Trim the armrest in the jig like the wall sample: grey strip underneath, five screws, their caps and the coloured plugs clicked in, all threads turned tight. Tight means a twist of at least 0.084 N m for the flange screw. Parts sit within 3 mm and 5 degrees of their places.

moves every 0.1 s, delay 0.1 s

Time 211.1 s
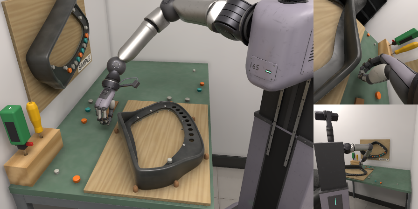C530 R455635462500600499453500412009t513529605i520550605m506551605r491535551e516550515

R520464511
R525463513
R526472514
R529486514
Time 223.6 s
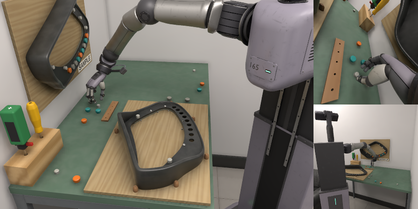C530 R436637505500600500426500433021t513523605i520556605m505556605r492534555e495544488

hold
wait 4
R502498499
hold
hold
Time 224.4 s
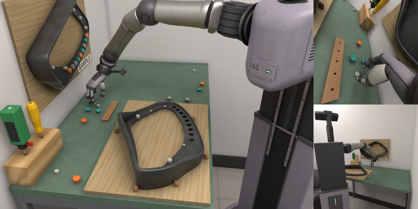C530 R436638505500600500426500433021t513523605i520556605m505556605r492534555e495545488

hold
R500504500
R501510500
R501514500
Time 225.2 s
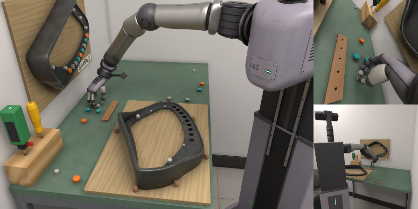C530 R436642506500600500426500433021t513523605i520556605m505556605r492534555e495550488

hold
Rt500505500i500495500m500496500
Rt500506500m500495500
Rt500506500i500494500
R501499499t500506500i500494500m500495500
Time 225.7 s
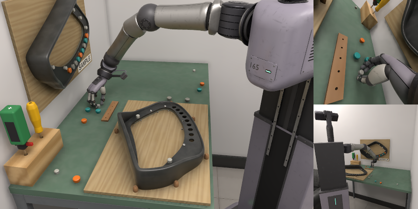C530 R436642506500600500426500433015t513526605i520553606m505553605r492534555e495550488

Ri500494500m500495500
Rt500502499i500498499m500499500
Rt500507498i499497499m500499499
Rt501509497m500499498r500500498
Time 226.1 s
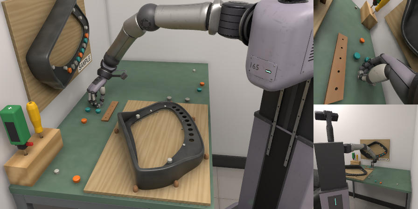C530 R436642506500600500426500433009t513527606i521549606m506549606r492534555e495550488

Ri499496499m500497499
Rr500500497
R502498499i499495498
R505494497
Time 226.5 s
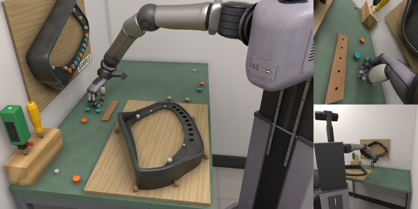C530 R436642506500600500426500433008t513529605i521550606m506550606r492534553e495550488

R511489495500499500500m499496498r500500498
R521486491500494500500e502472503
R533486488501488500500e503468504
R544487484500483500500e505466504
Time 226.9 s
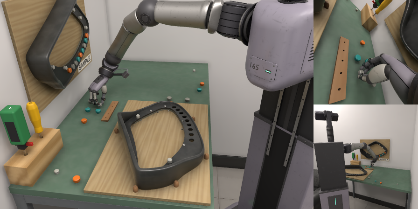C530 R439640504500600500427500432008t513529605i520549606m505550605r492534551e495544489

R553488480500480499500m500498499r500501499e506465502
R558488478500479499500
R560488477500478499500
R560488477500478500500
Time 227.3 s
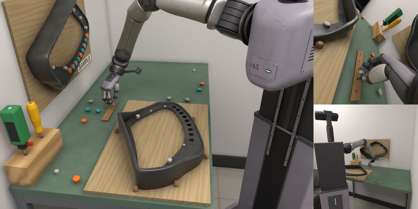C530 R455636499500600500443500418008t513529605i520549606m505550605r492535550e497532489

R559488477500479500500
R557489479500480500500
R554490480500481499500
R551492481500482499500e505484495
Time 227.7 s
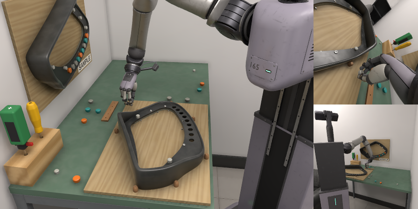C530 R475632492499600501464500407008t513529605i520549606m505550605r492535550e499522487

R546496482500483499500
R535504486500487499500
R522510491
R511510496
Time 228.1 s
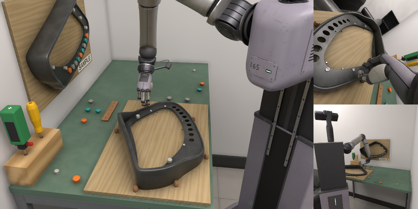C530 R490631486500600501483501401008t513529605i520549606m505550605r492535550e500518486

R504506498
hold
R501500499500500500500
hold
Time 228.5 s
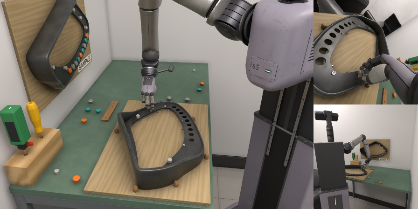C530 R493634485500600501486501401008t513529605i520549606m505550605r492535550e500520487

hold
R500502499
R499504498
R499506498
R500505499
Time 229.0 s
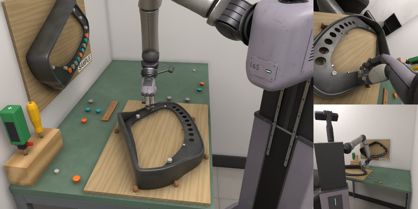C530 R493635485500600500486500401008t513529605i520549606m505550605r492535550e500520487

hold
R501501499
hold
hold
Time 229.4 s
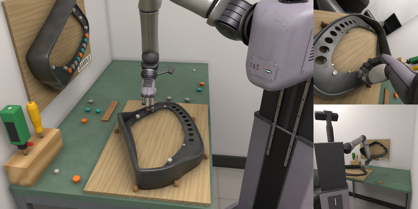C530 R493636485500600500486500401008t513529605i520549606m505549605r492535550e500521488

hold
Rt501504499i499497499m500499500
Rt500501500i500500501m500500501
Rt500498500i500502500m500502500
Rt500497500i500503500m500503500
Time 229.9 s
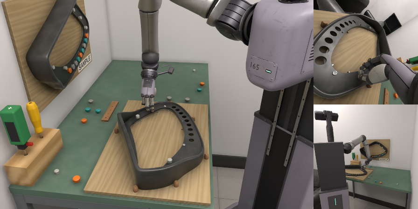C530 R493636485500600500486500401009t513528605i520550606m505549605r492535550e500522488

Rt500496499i500504499m500505499
Rt500495500i500505500m500506500r500500501
Rt500497500i500504500m500503500r500499504
hold
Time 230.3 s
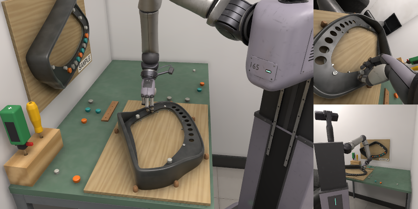C530 R493636485500600500486500401017t512525604i520554605m505554605r492535550e500522488

R500495500r500499504
R499489501r500500503
R497486504500503500500
R492487510500509500500
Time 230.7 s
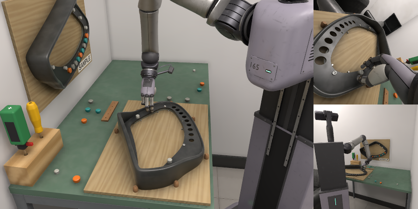C530 R492635485500600500486500401020t512523605i520556606m505555605r492534554e500521487

R488491514500515500500
R486496517500520500500
R487498517500523500500e506500513
R487499516500524501500
